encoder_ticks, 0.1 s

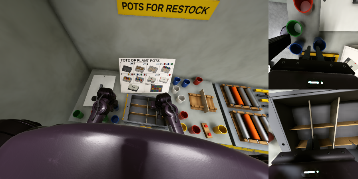R joints -13 4 -16 106 -8 -92 -155, 366 -128 47, 0 -1 -100, 1 100 -1, 2. L joints -22 6 -11 121 11 -98 -89, 330 190 98, 0 0 -100, 100 -1 0, 18. Torso joints 878. Base. Camera 119 9 753, 50 7 -86, 13 -99 0
1902,2091,1865,3250,1956,997,285,2,1795,2118,1924,3428,2177,932,1034,18,878,0,0,2048

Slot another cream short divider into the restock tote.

1903,2090,1865,3249,1955,996,285,25,1796,2118,1924,3428,2177,932,1034,18,878,0,0,2048
